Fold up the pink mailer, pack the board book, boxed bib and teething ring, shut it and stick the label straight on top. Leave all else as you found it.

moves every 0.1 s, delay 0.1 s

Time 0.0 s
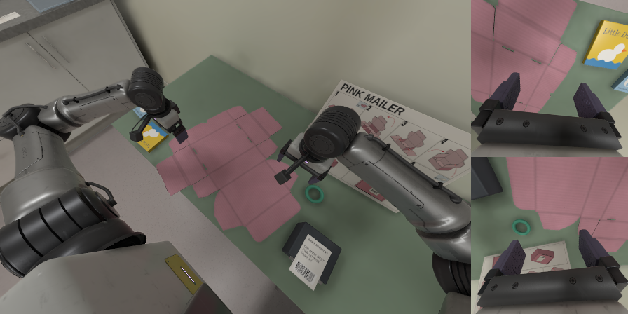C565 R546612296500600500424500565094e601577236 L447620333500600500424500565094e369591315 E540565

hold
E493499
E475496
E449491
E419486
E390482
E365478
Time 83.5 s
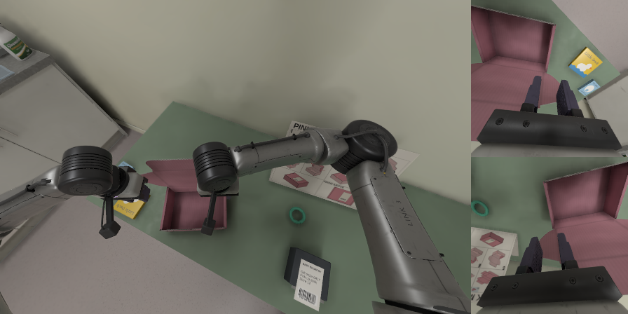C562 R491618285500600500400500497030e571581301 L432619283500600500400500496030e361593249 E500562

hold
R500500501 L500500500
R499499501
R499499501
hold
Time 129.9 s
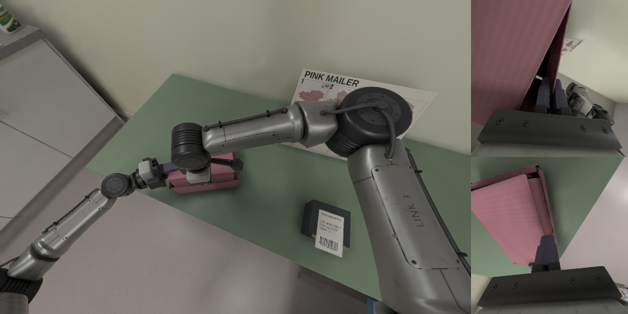C562 R478618301500600502511502401000e559561302 L453628312590513542500405531006e365622225 E500562

R498518515e495510501
R499516504e499506500
hold
hold
hold
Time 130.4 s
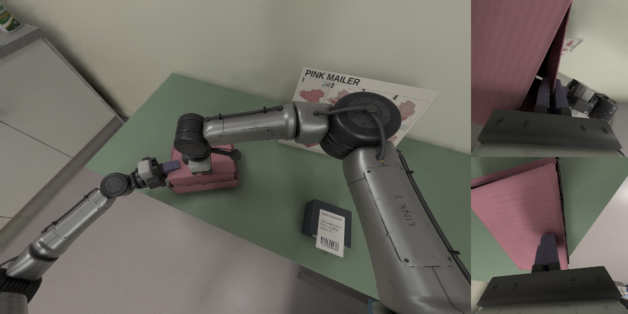C562 R477623307500600500511500401000e557563302 L453627312590513542500405530006e365621225 E500562

hold
hold
R501501500
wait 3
L500501500500500499514
hold
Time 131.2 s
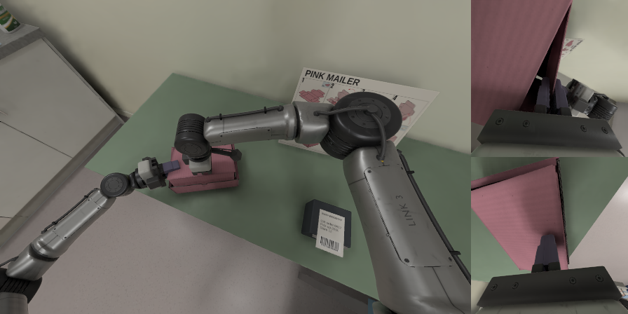C562 R477623307500600500511500401000e558563302 L453627312590513542500405530006e365621225 E500562

hold
hold
hold
hold
L494498497
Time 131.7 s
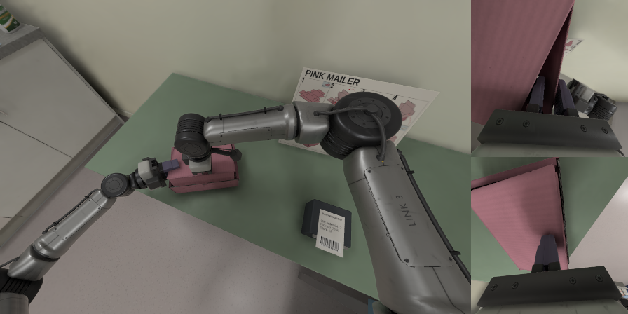C562 R477623307500600500511500401000e558563302 L453628312590512542499405530020e365622225 E500562

L481496491
R501505499 L469495486
R501515496500499500500 L465495484e493494469
R501523495500498500500 L472496486e498501473
R501526496 L486499493e501503485
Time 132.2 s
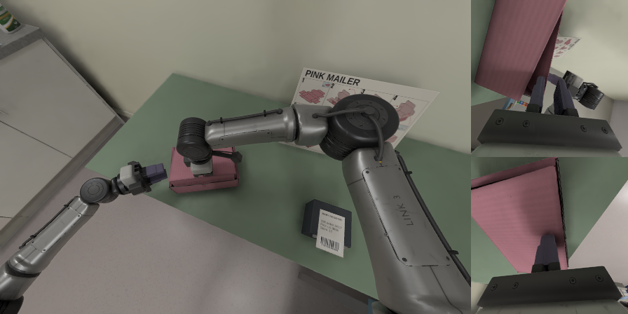C562 R478627306500600500512500401000e558565302 L440626306590512542499405530020e362619215 E500562

R501523498 L497500499e501502496
R501518499 Le500501500
R501512500
R501506500
R501497500
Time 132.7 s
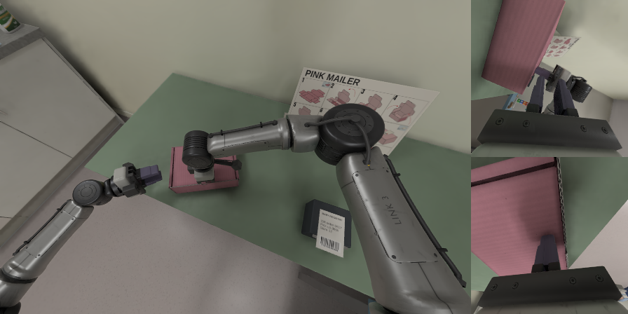C562 R478635305500600500513500401000e557570302 L438625305590512542499405530020e362620211 E500562

R501483500
R500470500
R500464501
R500471500
R500485500
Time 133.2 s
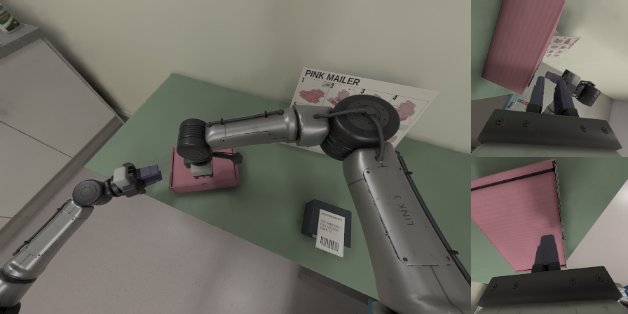C562 R478623306500600500513500401000e558565302 L438625305590512542499405530020e362620211 E500562

hold
hold
hold
L500483500
L500469500
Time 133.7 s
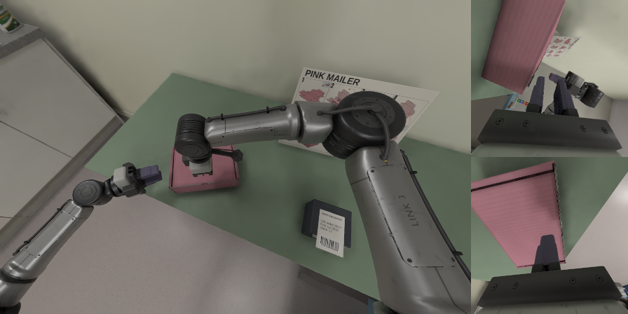C562 R478621306500600500513500401000e559563302 L438625305590512542499405530020e362620211 E500562

L499476500
R499500500 L499492500
hold
hold
hold
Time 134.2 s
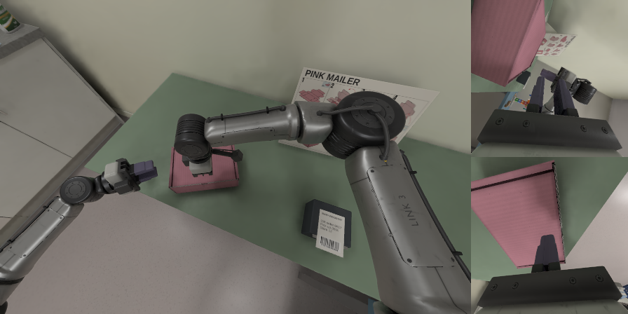C562 R478621305500600500513500401000e559563302 L438617305590512542499405530020e360615213 E500562

B495502495
B485506487
B474510477
B464514468
B455517461
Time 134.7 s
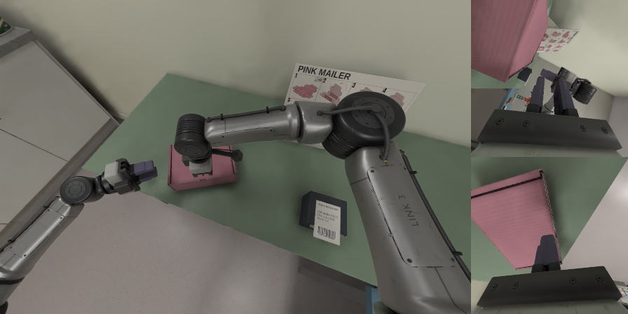C562 R478621306500600500513500401000e558563304 L438617305590512542499405530020e360615213 E500562

B448518454
B442517449
B438516445
B436514443
B436511443
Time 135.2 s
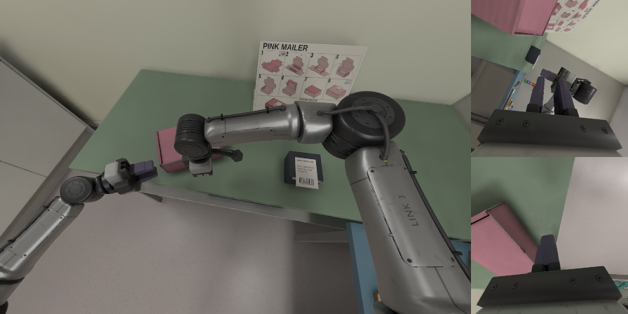C562 R478621306500600500513500401000e557563307 L438617305590512542499405530020e360615213 E500562

B438508445
B442505449
B449502454
L500499501 B457500461
B466499468
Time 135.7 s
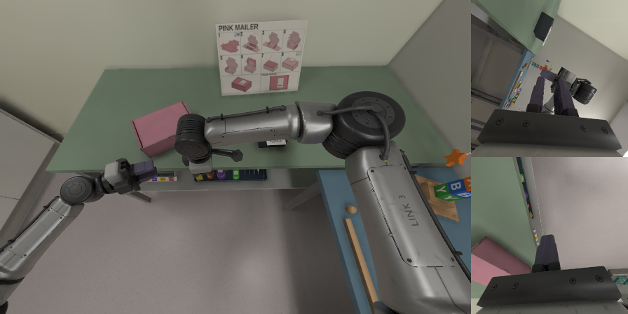C562 R478621305500600500513500401000e557563306 L438617305590512542499405530020e359615213 E500562

B475499476
B486499486
hold
hold
hold
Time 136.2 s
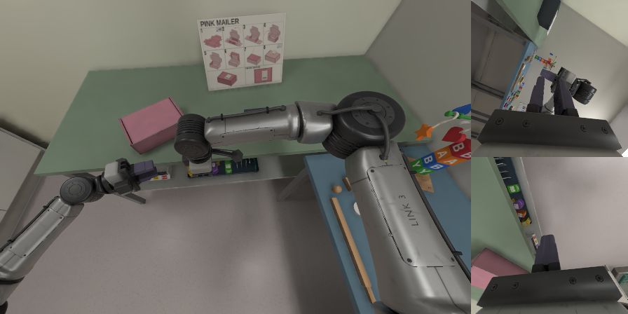C562 R478621305500600500513500401000e559563302 L438617305590512542499405530020e360615213 E500562

hold
hold
hold
hold
R512493510500500500522 L515502508499495502510
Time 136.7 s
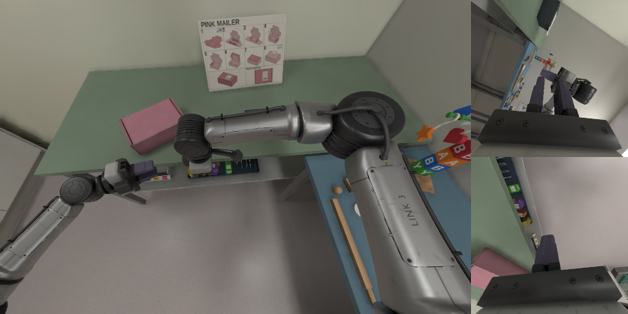C562 R478621305500600500513500401000e559563302 L438617305590512542499405530020e360615213 E500562

R524487518 L531505515497490504500e499494525
R529485522 L536505517497489505500e500493531
R525488519 L530503514498491504500e501493529
R518491515 L522502510499493503500
R515492512 L520502508498493503500e507505521
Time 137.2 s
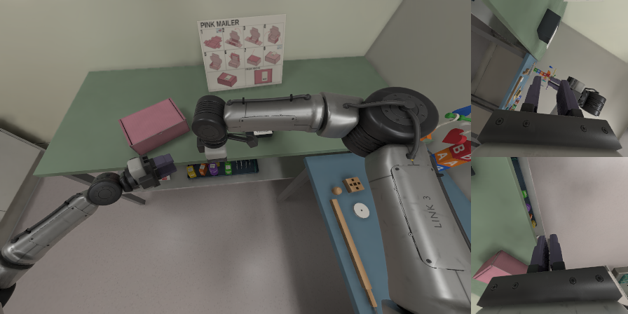C562 R489615314500600500513500401011e568560301 L452619312582520554500406534030e360612224 E500562

R517491512 L522502509498493503500e516522517
R524488518 L530504514498491504500
R531484524 L539506518497488505500
R536481528 L544506521497485506500
R539480529 L547506523497483506500
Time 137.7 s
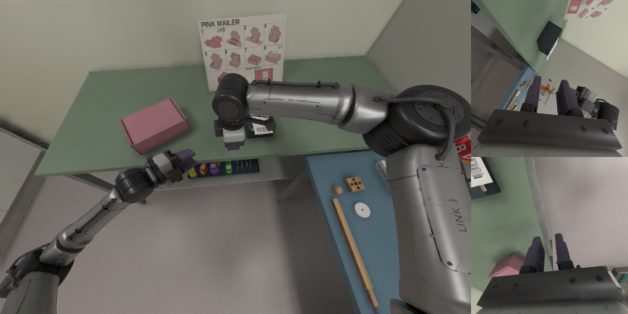C562 R503607325500600500513500401022e581557299 L470621320568529568501408539030e381636238 E500562

R539480530e524490492 L547507523496483507500
R539480530e521490492 L548508522495483507500
R540481528e522492491 L548509521496482508500
R543484524 L548510519496482508500
R546491514 L548510518496482508500
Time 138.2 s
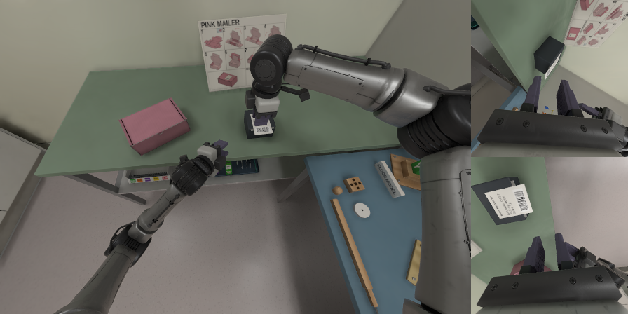C562 R523598339500600500513500401022e590554296 L493625330542541581499411545030e415651251 E500562

R548501499 L547510519495482508500
R547510486 L548510518495482508500
R545515478e544506476 L548511517496482508500
R543518474e542506474 L548511517496482508500
R542518473 L547511518496482508500
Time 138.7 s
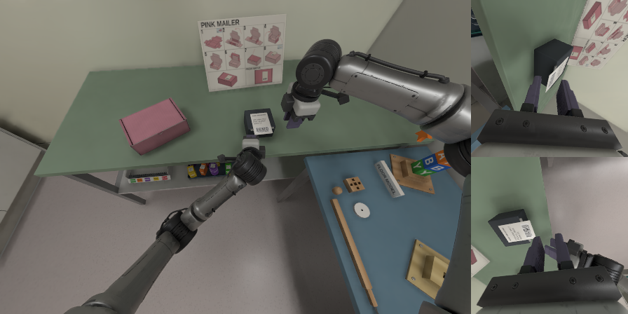C562 R547601335500600500513500401022e610556287 L519630340507551586495414552030e453649261 E500562

R542518474 L537508514497486506500e546474514
R543518474 L518504506498493504500
R541519473 L501502502
R540519472
R532514479
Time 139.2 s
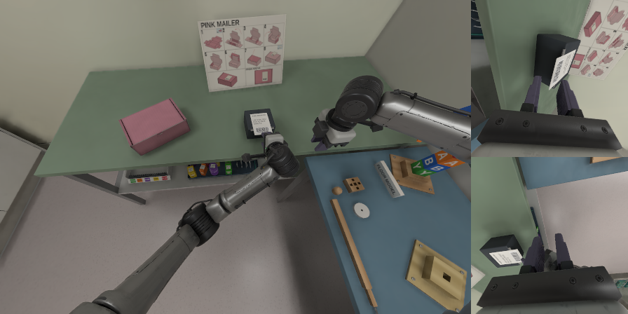C562 R570611321500600500513500401022e631562270 L531633345489554583493416554030e473639266 E500562

R517506490
R504501499
hold
hold
hold
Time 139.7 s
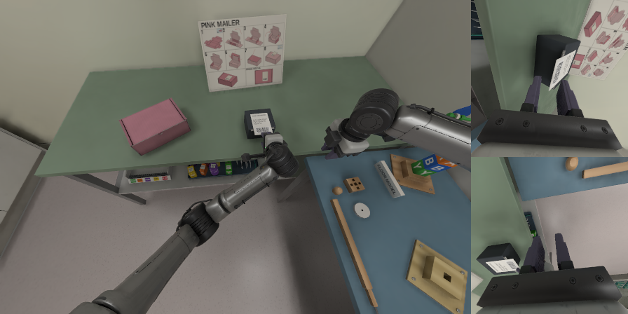C562 R576614317500600500513500401022e637565262 L531633345489554583493416554030e473639266 E500562

hold
R501499501 L501500500
hold
hold
hold
L499501507500500500492
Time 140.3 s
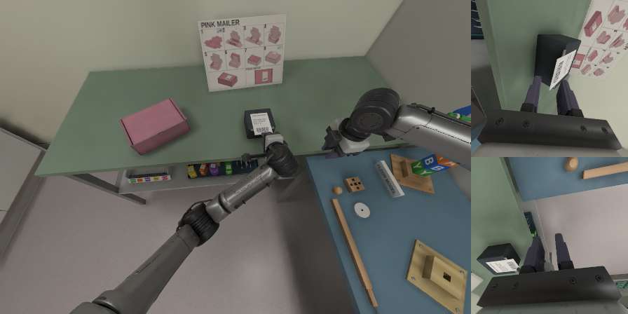C562 R577614317500600500513500401022e637565262 L531633345489554583493416554030e473639266 E500562

L498503514
L497504518
L497504517
L497503516500500499495
L498503515
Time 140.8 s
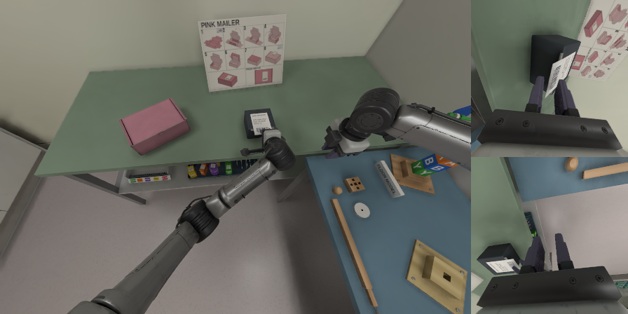C562 R577614317500600500513500401022e637565262 L530635352489554583493416554022e473637269 E500562

L499502510
hold
hold
L499500499500500500492
hold
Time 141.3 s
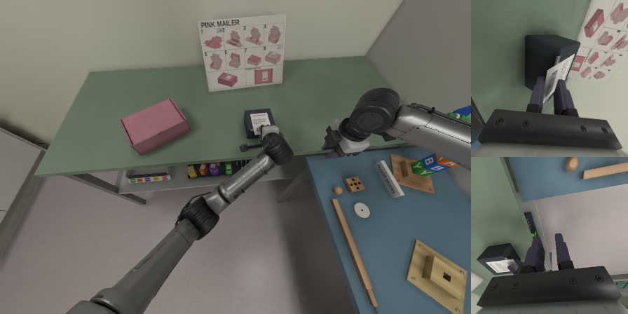C562 R577614317500600500513500401022e637565262 L530635356490555583492416554020e473635271 E500562

L500500500500500500496
hold
L500501500500500500497
hold
L501507498
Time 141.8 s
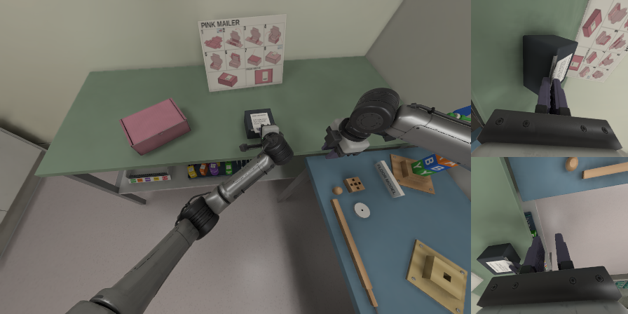C562 R577614317500600500513500401022e637565262 L530633356490553584493415552002e473635271 E500562

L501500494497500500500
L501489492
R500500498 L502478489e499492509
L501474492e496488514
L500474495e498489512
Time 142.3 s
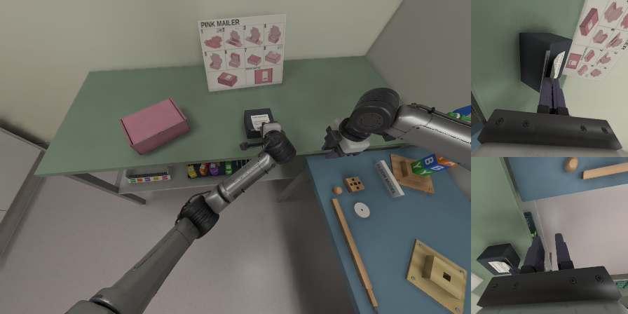C562 R577614317500600500513500401022e637565262 L530628354490554584493416554000e472634273 E500562

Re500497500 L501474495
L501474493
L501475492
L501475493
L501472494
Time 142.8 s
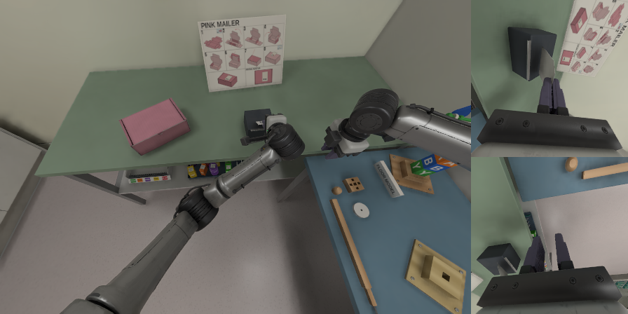C562 R577614317500600500513500401022e637565262 L530615350490555583493416554000e473629277 E500562

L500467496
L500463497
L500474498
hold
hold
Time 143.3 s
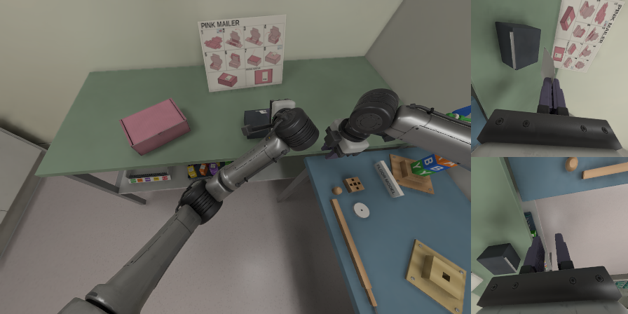C562 R577614317500600500513500401022e637565262 L531599348490555583493416554000e476622280 E500562

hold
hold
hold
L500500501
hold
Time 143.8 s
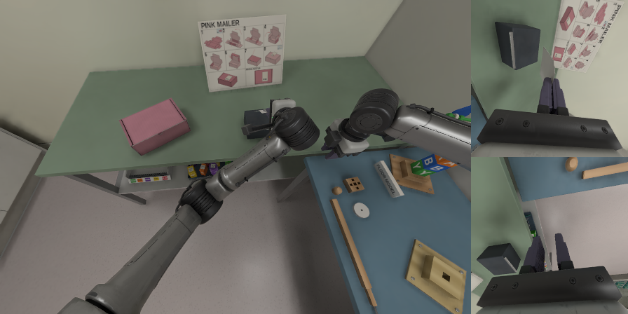C562 R577614317500600500513500401022e637565262 L530599348490555583493416554000e476622280 E500562

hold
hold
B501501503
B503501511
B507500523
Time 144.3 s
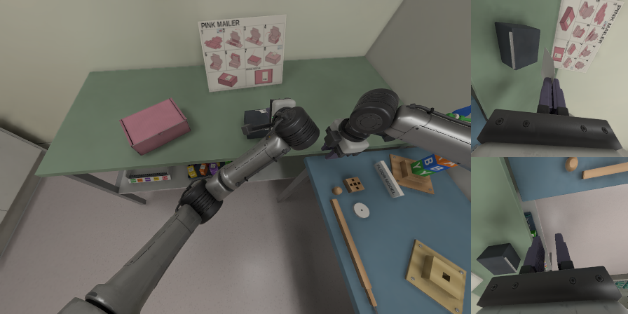C562 R577614317500600500513500401022e637565262 L531599348490555583493416554000e476622281 E500562

B510500536
B513501547
B516501556
B518500564
B519499571
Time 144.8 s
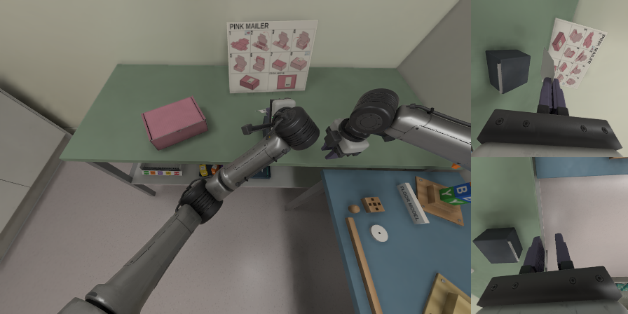C562 R577614317500600500513500401022e637565262 L530599348490555583493416554000e476622281 E500562

B520498576
B521497578
B520496578
B519495577
B517494574
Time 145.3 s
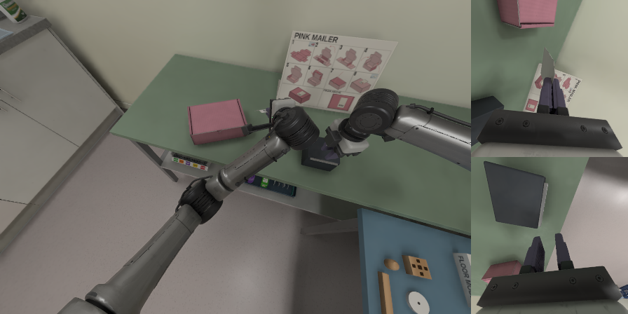C562 R577614317500600500513500401022e637565262 L530599348490554583493416554000e476622280 E500562

B515494568
B512495560
B510495551
B508495542
B506496531
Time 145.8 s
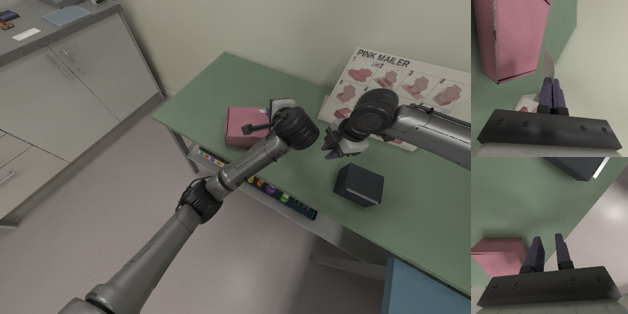C562 R577614317500600500513500401022e637565262 L530599348490554583493416554000e476622280 E500562

B503498518
hold
hold
hold
hold
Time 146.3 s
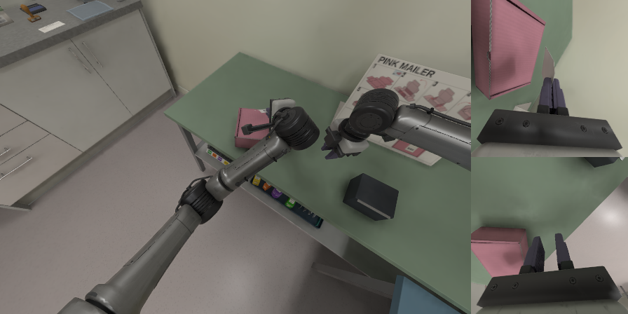C562 R577614317500600500513500401022e637565262 L530599348490555583493416554000e476622281 E500562

hold
hold
hold
R499503519500503500500 L507511514499507500500e492497506
R497506539500505500500 L514521528498514500500e486493511
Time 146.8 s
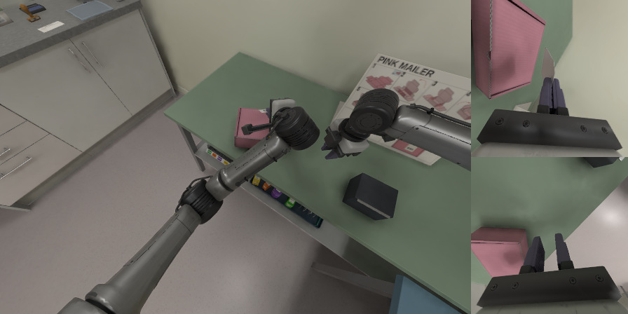C562 R577614317500600500513500401022e637565262 L530599348490555583493416554000e476622281 E500562

R495508549500506500500 L515525536498516500500e488493509
R495508548500507500500 L515523532498516500500
R497509546500507500500 L511516518
R497508546501507500500 L504506505499504499500
R496508547501507500500 L501500500
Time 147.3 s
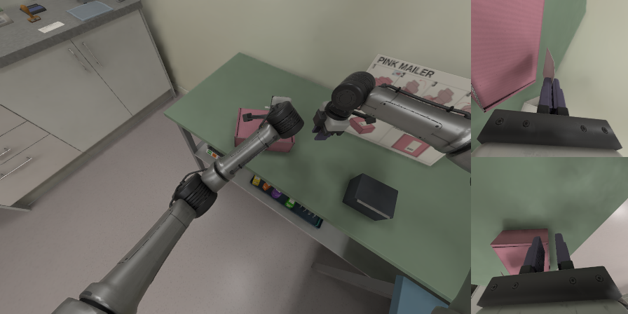C562 R575618340500600499501499400022e625566276 L537610362509557582506418557000e472619284 E500562

R495508548501506500500 L499500501
R496508547501506500500e462505528
R497507543501506499500e461504525
R498504527501504499500e473503517
R499502510e489500507
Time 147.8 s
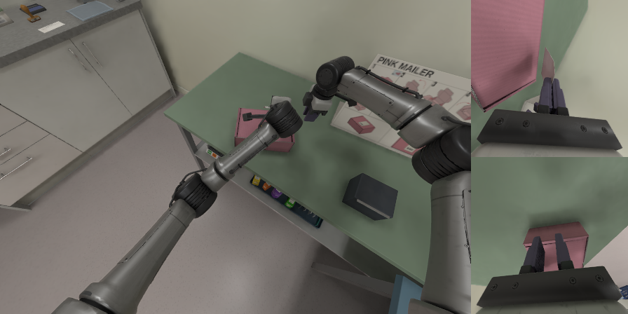C562 R573622364500600500490500401022e607569290 L538610363510557581506418557000e472619284 E500562

Re500499500
R501501500500500500500
hold
hold
hold
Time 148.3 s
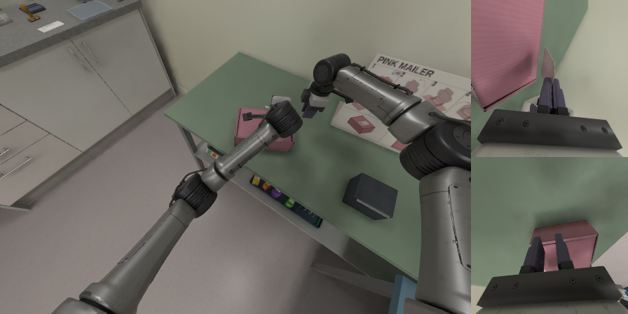C562 R573623367500600500488500401022e604570292 L538610362510557581506418557000e472619284 E500562

hold
L501500499
hold
hold
hold
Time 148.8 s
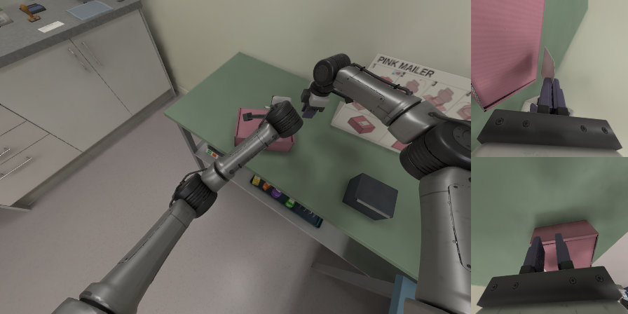C562 R573623367500600500488500401022e604570292 L538610362510557581506418557000e472619284 E500562

L499512498
L498524497
L498524497
L500516498
L500513496
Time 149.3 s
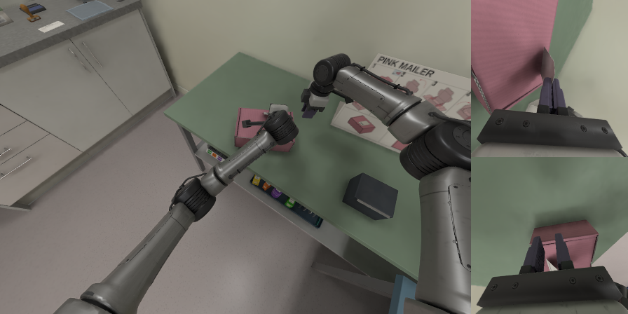C562 R573623367500600500488500401022e604570292 L537618361510557581506418557000e471623282 E500562

R496500501 L499513492
R477503502 L498515490
R455506504 L498516490
R444507505 L498516492
R444507506e463502515 L499516494
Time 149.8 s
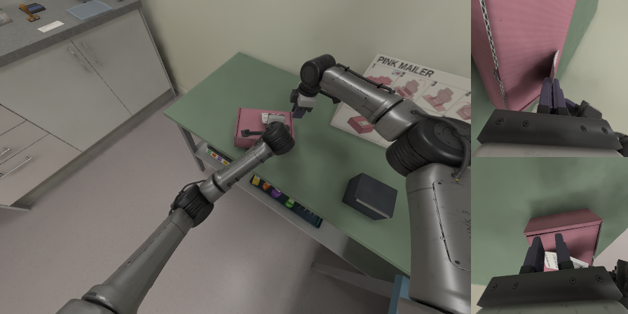C562 R560624368500600500488500401022e598571295 L537625357510558581506418557000e469628279 E500562

R448509505e461503513 L500516496
R454513504e463505511 L500514497
R471519502e476511506 L499509498e499505499
R489521501 L500503499e500500499
R500519501
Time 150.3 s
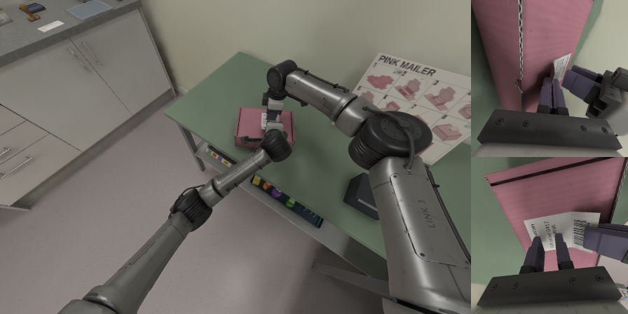C562 R538631370500600500488500401022e580574300 L536631355510557581506418557000e467632276 E500562

R502514500 L502501500500500500511
R500508500 L500500500
hold
hold
hold
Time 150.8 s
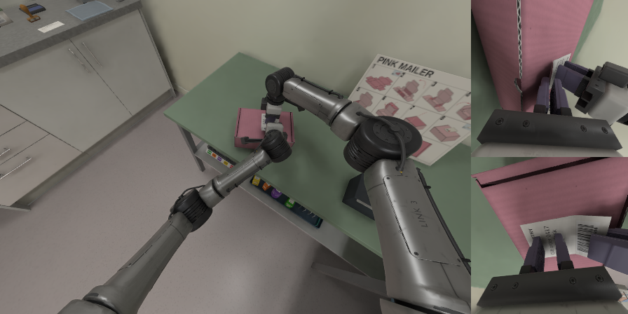C562 R538635370500600500488500401022e579577300 L537632355510557581506418557011e467632276 E500562

hold
L499499498
L498495492
R500504498 L497490484
R499498495 L496486474
R499491489 L496483467
